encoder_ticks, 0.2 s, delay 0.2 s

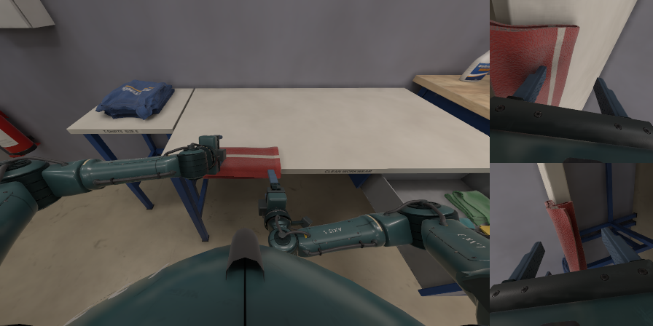R joints 50 32 -103 122 -33 -94 10, 433 -82 820, 97 1 -23, -23 1 -97, 91. L joints 69 38 -88 115 13 -70 -4, 546 91 877, 84 -13 -53, 53 0 85, 76. Torso joints 328. Base. Head 0 46. Camera 110 0 1257, 70 0 -72, 0 -100 0
2612,2418,882,3439,1670,975,2160,91,2831,2486,1042,3362,2193,1254,2000,76,328,0,0,2048,2048,2569

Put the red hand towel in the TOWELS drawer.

2617,2419,889,3429,1680,989,2161,91,2830,2486,1041,3361,2193,1255,2000,76,328,0,0,2048,2047,2569
